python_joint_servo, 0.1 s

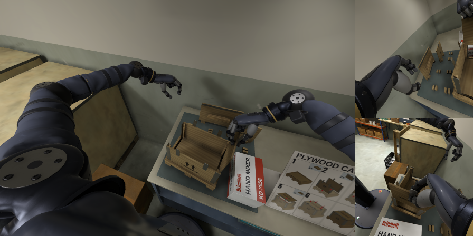R joints 77 29 -79 85 120 -76 -33, 455 -22 306, -44 0 -90, -4 100 2, 3, tips 15 37 125, 23 55 126, 6 55 125, -10 43 56, -22 42 51. L joints 68 68 -75 81 131 -44 -50, 599 328 298, 13 -36 -92, -71 62 -34, 32, tips 14 -23 124, 23 -70 125, 7 -70 125, -10 -40 66, -21 -40 59. Torso joints 795. Base. Camera 119 39 734, 58 33 -74, 49 -87 0
right.servo_j([1.341, 0.503, -1.385, 1.480, 2.098, -1.332, -0.576])
right.gripper.move(0.003)
right.move_thumb(0.015, 0.037, 0.125)
right.move_index(0.023, 0.055, 0.126)
right.move_middle(0.006, 0.055, 0.125)
right.move_ring(-0.010, 0.043, 0.056)
right.move_little(-0.022, 0.042, 0.051)
left.servo_j([1.189, 1.179, -1.303, 1.417, 2.294, -0.773, -0.880])
left.gripper.move(0.032)
left.move_thumb(0.014, -0.023, 0.124)
left.move_index(0.023, -0.070, 0.125)
left.move_middle(0.007, -0.070, 0.125)
left.move_ring(-0.010, -0.040, 0.066)
left.move_little(-0.021, -0.040, 0.059)
torso.move(0.795)
base.move(0.000, 0.000, 0.000)

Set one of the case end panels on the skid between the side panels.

right.servo_j([1.348, 0.506, -1.397, 1.488, 2.103, -1.322, -0.569])
right.gripper.move(0.000)
right.move_thumb(0.015, 0.049, 0.121)
right.move_index(0.023, 0.050, 0.124)
right.move_middle(0.006, 0.050, 0.122)
right.move_little(-0.021, 0.041, 0.051)
left.servo_j([1.191, 1.179, -1.303, 1.418, 2.292, -0.774, -0.877])
left.move_thumb(0.015, -0.023, 0.124)
torso.move(0.793)
base.move(0.000, 0.000, -0.001)
